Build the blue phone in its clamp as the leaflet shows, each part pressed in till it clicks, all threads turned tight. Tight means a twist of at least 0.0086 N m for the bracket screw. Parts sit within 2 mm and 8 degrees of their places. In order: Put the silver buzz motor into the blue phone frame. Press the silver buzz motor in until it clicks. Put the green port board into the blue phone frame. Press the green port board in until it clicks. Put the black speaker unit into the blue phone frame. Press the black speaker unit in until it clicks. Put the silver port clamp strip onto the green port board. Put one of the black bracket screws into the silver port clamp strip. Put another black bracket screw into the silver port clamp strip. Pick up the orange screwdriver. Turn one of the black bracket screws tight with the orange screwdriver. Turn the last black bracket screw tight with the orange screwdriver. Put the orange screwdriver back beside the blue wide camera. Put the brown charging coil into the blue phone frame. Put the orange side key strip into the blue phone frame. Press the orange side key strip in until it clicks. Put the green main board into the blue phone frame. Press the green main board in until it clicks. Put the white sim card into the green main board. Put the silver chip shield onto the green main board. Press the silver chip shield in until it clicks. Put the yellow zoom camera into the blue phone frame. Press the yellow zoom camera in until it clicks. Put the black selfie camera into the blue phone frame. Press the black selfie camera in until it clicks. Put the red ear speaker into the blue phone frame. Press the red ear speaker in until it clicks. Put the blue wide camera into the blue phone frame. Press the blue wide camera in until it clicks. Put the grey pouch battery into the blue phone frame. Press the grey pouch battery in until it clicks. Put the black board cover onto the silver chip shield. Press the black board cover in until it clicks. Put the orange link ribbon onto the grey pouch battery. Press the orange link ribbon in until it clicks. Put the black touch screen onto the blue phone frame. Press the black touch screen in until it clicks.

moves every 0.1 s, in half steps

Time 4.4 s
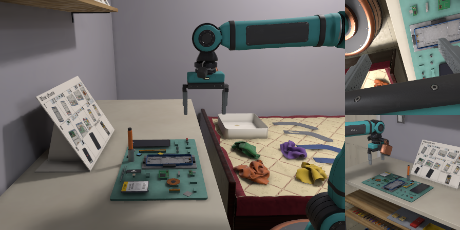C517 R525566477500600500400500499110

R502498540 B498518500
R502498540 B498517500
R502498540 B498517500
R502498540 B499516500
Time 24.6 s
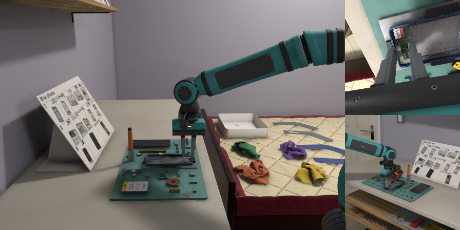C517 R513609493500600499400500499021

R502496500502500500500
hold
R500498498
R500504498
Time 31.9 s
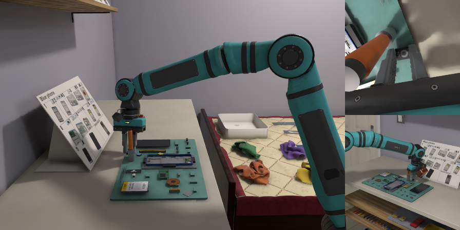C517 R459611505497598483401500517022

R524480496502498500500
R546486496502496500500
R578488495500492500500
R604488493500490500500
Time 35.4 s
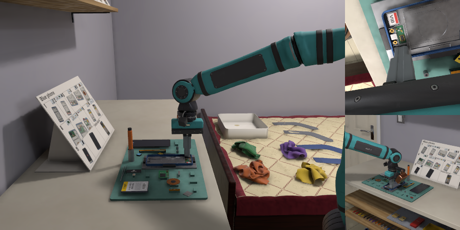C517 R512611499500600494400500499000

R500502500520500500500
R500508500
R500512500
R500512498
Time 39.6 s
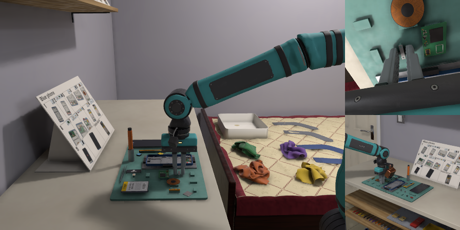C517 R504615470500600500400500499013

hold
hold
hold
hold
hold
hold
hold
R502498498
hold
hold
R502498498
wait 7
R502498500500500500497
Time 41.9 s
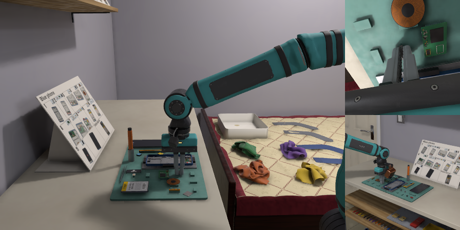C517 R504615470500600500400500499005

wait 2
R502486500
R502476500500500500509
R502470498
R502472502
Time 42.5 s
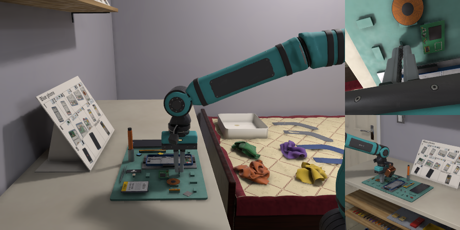C517 R505612470500600500400500499005

R508478514
R514484530
R525488554
R533490572
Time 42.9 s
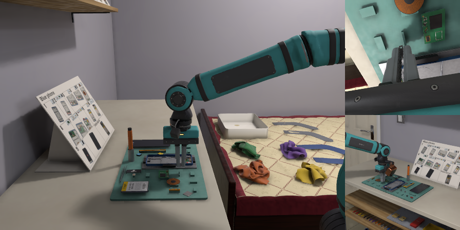C517 R506609474500600500400500499006

R539494584
R539498584
R533502572
R527504554
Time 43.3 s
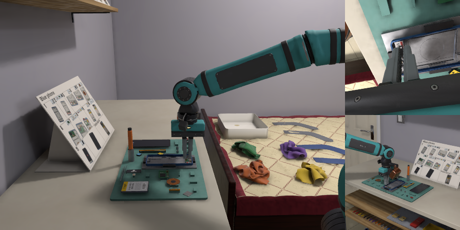C517 R512609487500600499400500499006

R518502532
hold
hold
hold
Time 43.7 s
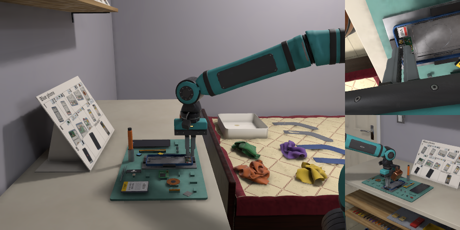C517 R515609493500600500400500499006

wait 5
R500504498
R500510498
R500514498
R502512498
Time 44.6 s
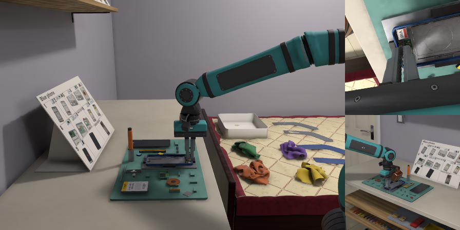C517 R514611492500600500400500499006

hold
R502500500500498500510
R502498500500498500504
hold
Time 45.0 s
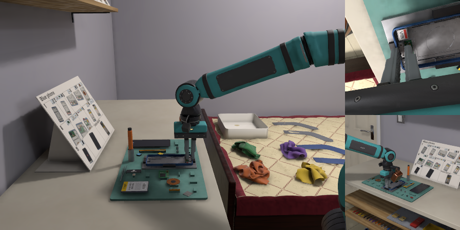C517 R515612492500600500400500498009

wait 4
R500492498
R500488498500504500500
R500488498500522500500
R500492500500548500503
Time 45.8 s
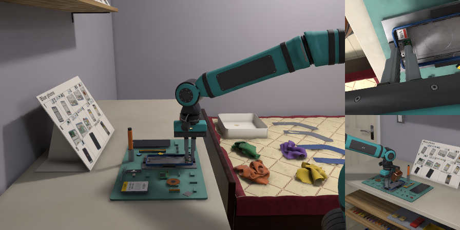C517 R514611492500600500400500502009

R498494500500580500503
R498496500500606500494
R498494498500622500500
R497494499500628500500
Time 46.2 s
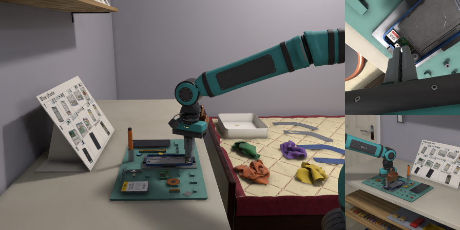C517 R514610492500600500417500555002

R494494499500630500500
R496496499500626500500
R496496499500608500500
R498496499500584500500
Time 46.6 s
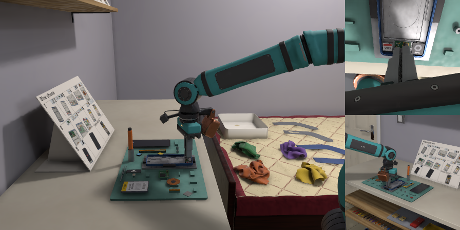C517 R513610492500600500477500597002

R500496500500550500500
hold
hold
hold
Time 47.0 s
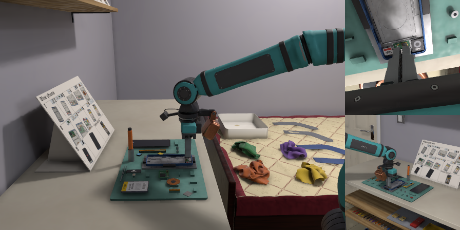C517 R513609492500600500499500600002

hold
R502500494
R502502490
R504506488
R504506488
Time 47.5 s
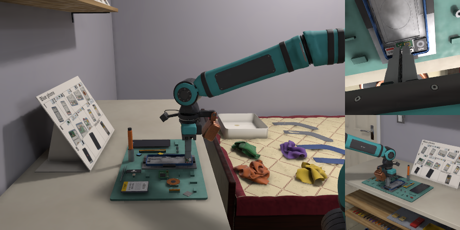C517 R513610491500600500499500600002

R504510492
R502512496
R502512498
R502508500
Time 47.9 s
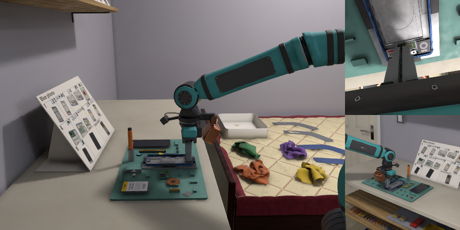C517 R513613490500600500499500600002

R502504498
hold
R500500500
R498500500
hold
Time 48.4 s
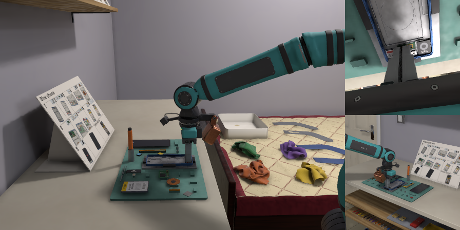C517 R513613490500600500499500600002

R500498500
R502494500
R502486500
R502478506
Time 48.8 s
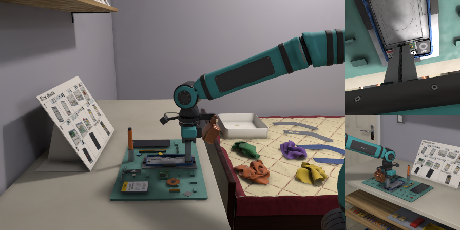C517 R513612490500600500499500600002

R500476512
R500482512
hold
hold
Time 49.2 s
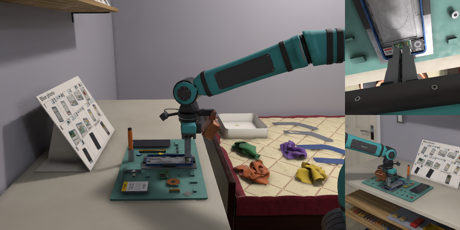C517 R513609492500600500499500600002

hold
R502500496
R504504492
R504506488
R504506488
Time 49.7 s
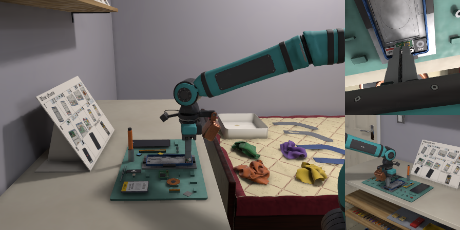C517 R513610491500600500499500600002

R504508492
R504512496
R502512498
R502510498
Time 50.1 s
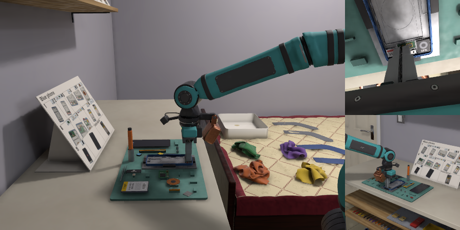C517 R513612490500600500499500600002

hold
hold
R500500500
R498500500
hold
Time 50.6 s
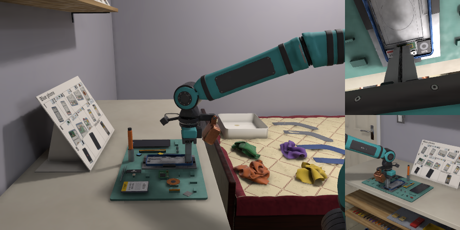C517 R513613490500600500499500600002

hold
R500494498
R500486500
R502478506
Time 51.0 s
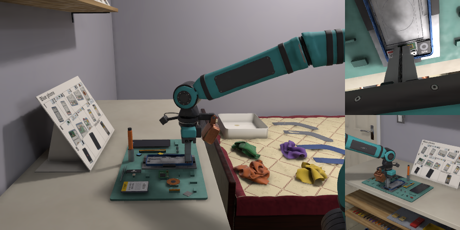C517 R513612490500600500499500600002

R504476514
R504482512
hold
hold
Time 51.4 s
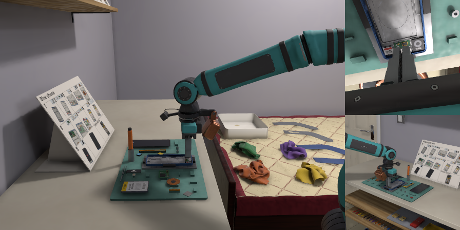C517 R513609492500600500499500600002

hold
R502500496
R502504492
R502506488
R502506488
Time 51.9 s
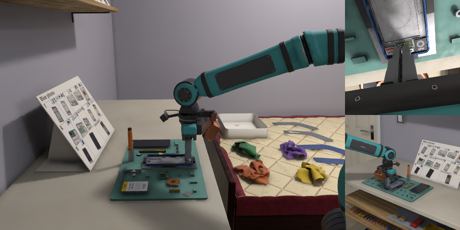C517 R513610491500600500499500600002

R502508492
R504510496
R502512498
R502508500
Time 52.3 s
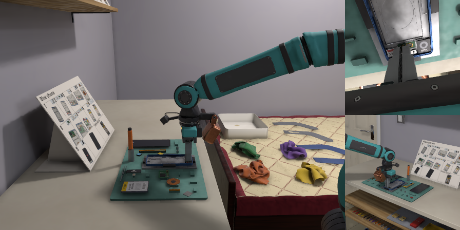C517 R513612490500600500499500600002

R502504500
R502500500
hold
R498498500
hold
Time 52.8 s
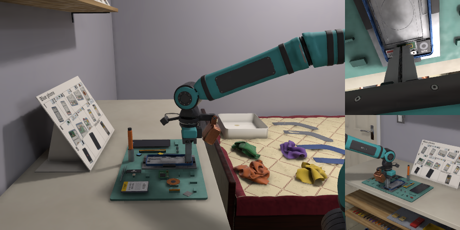C517 R513613490500600500499500600002

hold
R502494498
R502486500
R502478506
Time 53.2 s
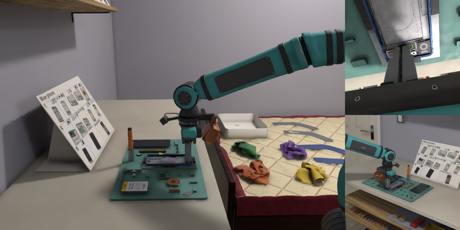C517 R513613490500600500499500600002

R502476512
R502482512
hold
hold
